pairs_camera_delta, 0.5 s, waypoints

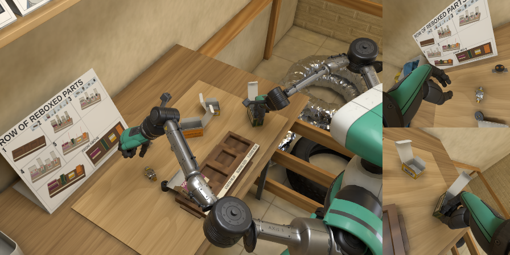R 262 -37 1528, 0 69 73, -12 -72 68, 0, tips 15 38 125, 24 52 126, 6 54 125, -10 40 66, -21 39 60. L -171 79 1234, 0 68 74, 99 11 -11, 16, tips 15 -31 125, 24 -62 125, 6 -62 125, -10 -40 66, -21 -39 60. Base. Camera 2009, 0 -68 -73

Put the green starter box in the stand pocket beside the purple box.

R: position x=+0 y=-16 z=-17 thumb thumb_x=+1 thumb_y=+12 thumb_z=-4 index index_x=-2 index_y=-7 index_z=-2 middle middle_x=+0 middle_y=-5 middle_z=-2 ring ring_x=+0 ring_y=+0 ring_z=-5 little little_x=+1 little_y=+1 little_z=-5 | L: rotation rx=+0.0 ry=+0.1 rz=+0.1 thumb thumb_x=+0 thumb_y=+0 thumb_z=-1 ring ring_x=+0 ring_y=+0 ring_z=+0 little little_x=+0 little_y=+0 little_z=+0
